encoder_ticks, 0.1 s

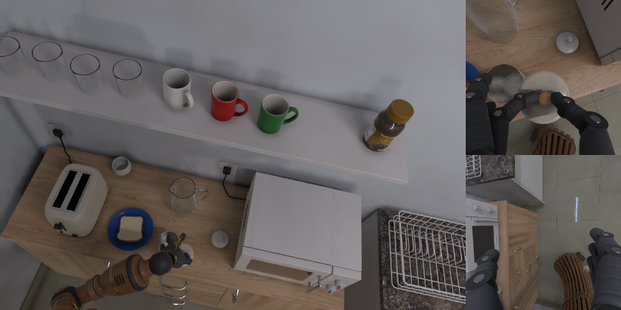R joints 27 98 135 -82 85 -2, 419 -370 513, 41 1 -91, -62 -73 -29, 126, tips 0 -75 145, 23 74 147, 0 74 147, -23 74 147. L joints -8 27 128 12 -93 126, 468 360 172, 44 18 -88, 39 -92 0, 15, tips 0 19 144, 23 -79 145, 0 -13 146, -23 -79 145. Torso joints 884. Camera 285 31 1574, 37 36 -86, 82 -56 12
2351,3167,3587,1119,3021,2024,126,0,-75,145,23,74,147,0,74,147,-23,74,147,1956,2360,3500,2188,992,3487,15,0,19,144,23,-79,145,0,-13,146,-23,-79,145,884

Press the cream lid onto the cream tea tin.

2353,3160,3586,1115,3027,2024,126,0,-75,145,23,74,147,0,74,147,-23,74,147,1922,2442,3522,2227,992,3593,0,0,4,139,23,-80,145,0,7,136,-23,-80,145,884
